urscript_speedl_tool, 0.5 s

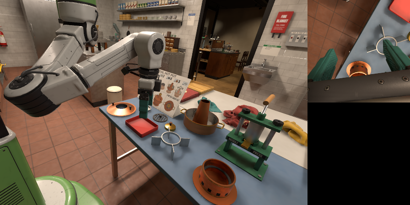R -8 255 468, 0 100 0, 15 0 99, 94. Base. Camera 525, 4 44 90, 100 -8 0

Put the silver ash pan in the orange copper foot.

speedl(in_tool([0.000, 0.000, 0.000, 0.00, 0.00, 0.00]), a=5)
rq_move(0)
set_base([-0.022, -0.140, 0.209])
